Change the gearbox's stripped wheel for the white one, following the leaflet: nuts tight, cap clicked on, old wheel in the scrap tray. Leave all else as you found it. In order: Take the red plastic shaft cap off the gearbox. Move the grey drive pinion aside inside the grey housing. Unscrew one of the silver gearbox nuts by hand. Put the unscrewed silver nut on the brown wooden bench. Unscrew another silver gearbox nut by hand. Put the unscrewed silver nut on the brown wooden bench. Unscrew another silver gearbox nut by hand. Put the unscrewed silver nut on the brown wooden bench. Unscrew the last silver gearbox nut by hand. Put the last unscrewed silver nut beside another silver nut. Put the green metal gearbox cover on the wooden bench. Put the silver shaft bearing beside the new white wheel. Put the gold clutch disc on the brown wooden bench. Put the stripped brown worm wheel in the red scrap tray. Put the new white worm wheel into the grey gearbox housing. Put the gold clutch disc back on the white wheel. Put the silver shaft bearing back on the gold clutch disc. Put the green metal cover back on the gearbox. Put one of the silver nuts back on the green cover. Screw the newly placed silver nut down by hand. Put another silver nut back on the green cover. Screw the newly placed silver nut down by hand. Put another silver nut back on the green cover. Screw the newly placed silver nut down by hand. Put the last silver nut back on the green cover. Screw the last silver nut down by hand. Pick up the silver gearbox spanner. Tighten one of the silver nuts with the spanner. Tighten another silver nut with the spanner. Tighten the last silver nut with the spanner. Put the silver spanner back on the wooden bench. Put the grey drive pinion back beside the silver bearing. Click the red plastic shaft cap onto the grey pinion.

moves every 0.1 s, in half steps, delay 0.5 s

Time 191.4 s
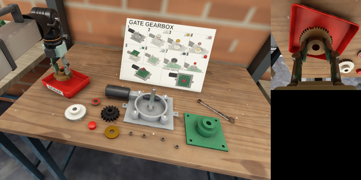C543 R424617390500600500599500485039e423559365

hold
hold
hold
R500502500500500500515
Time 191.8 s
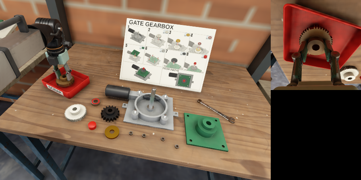C543 R424623390500600500599500485039e423565365

hold
hold
hold
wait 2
R500488500
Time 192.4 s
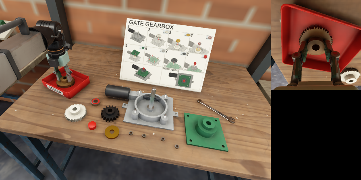C543 R424624390500600500599500485039e423565365

R500466500
R506448488500500500504
R516444470
R534452437
R552466403
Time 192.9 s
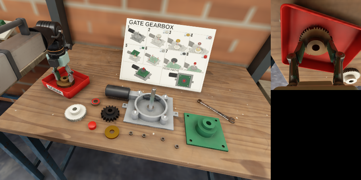C543 R424624390500600500599500485055e423565365

R567478378
R574488361
R576496357
R578504356
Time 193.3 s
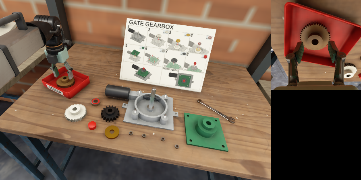C543 R425617387500600500599500485059e425558361

R569512372
R558518394
R537518428
R521512461
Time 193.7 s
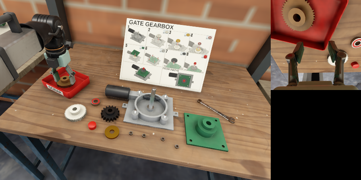C543 R435613368499600500599501485059e434556340

hold
hold
hold
hold
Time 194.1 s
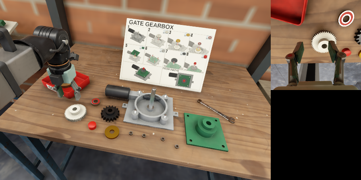C543 R446615348499600500599501485059e442558322

R505518497
R511536495
R511546495
R508544497
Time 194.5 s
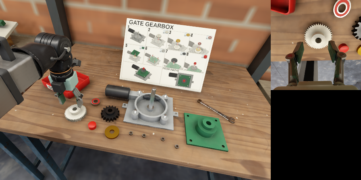C543 R448616345500600500599500485059e442558321

R503534498
R502524499500500500460
R500512500500500500460
R500506500502500499460
R500502500500500500460
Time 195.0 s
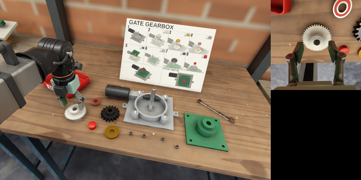C543 R449621344500600500599500485059e444563320

R500500500500500500490
R500490500500500500490
R503476501500500500490
R514456503
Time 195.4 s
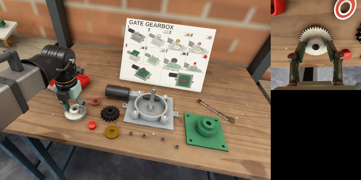C543 R449625344500600500599500485039e444566320

R532438504
R559418508
R584404512
R605396515
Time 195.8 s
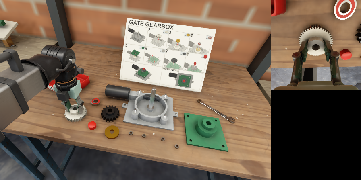C543 R449624344500600500599500485039e444565320

R618398516
R628404516
R633412517
R639422518
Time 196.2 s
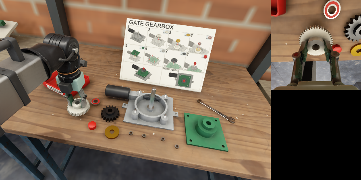C543 R457612345499600500599501485039e450555321

R645434519
R650450520
R656466521
R657486520
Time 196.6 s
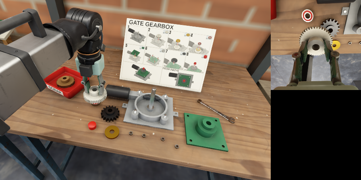C543 R479595348499600500599501485039e467542325

R652500519
R628514516
R598520512
R561516507
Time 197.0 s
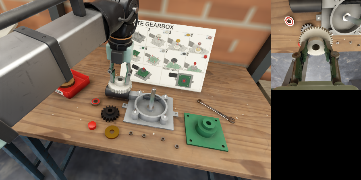C543 R503587351499600500599501485039e488534329

R529510504
hold
hold
hold
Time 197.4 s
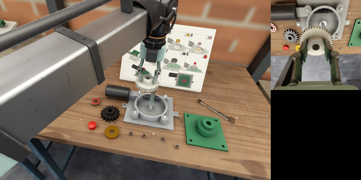C543 R523589353499600500599501485039e508535333

R500508500
R500514500
R500520500
R500522500
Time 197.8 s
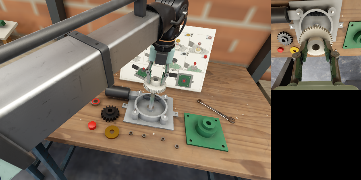C543 R526590354500600500599500485039e511536334

R500526500
R500534500
R500560500
R500586500
R500608500
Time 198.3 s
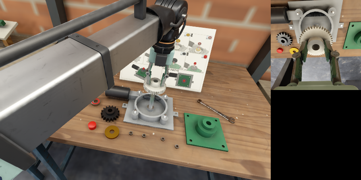C543 R526592354500600500599500485039e511538334

R500612500
R500592500
R500566500
R500540500
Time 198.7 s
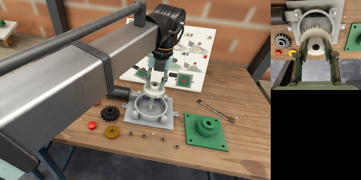C543 R526601354500600500599500485039e511545334

R500524500
R500514500
hold
hold
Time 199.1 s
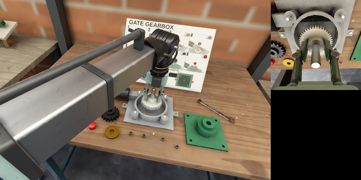C543 R526616354499600500599500485039e511559334

R500504500500500500515
hold
hold
hold
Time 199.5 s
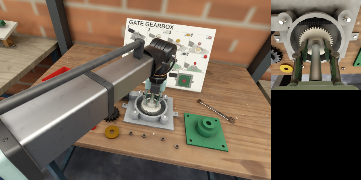C543 R526619354500600500599500485039e511562334

R499494498
R500468500
R500438500
R500414500
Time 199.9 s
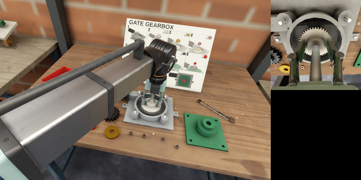C543 R526620354500600500599500485054e511562334

R500404500
R500402500
R498404497500500500518
R484418487
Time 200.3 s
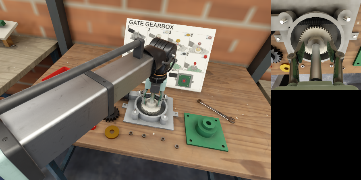C543 R526614354500600500599500485054e511559334

R465436471
R435462448
R410488426
R395522415
